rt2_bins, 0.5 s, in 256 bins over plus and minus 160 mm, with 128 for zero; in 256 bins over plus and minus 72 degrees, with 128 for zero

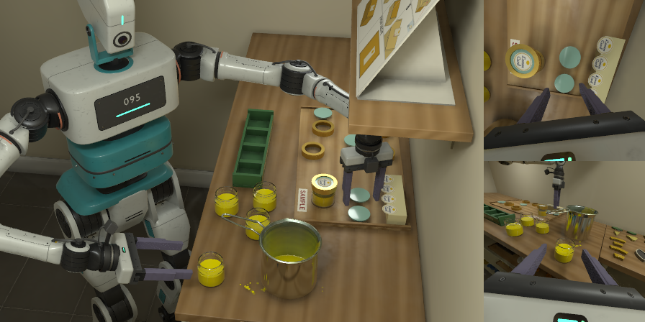R 481 -85 87, 32 88 -34, 94 -34 0, 90. L 579 435 77, 0 0 -100, 42 91 0, 75. Base. Camera 1497 -656 1290, -63 47 -61, 61 80 -1

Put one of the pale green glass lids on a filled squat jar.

0 140 149 90 128 128 128 76 128 130 91 128 128 128 105 128 128 128
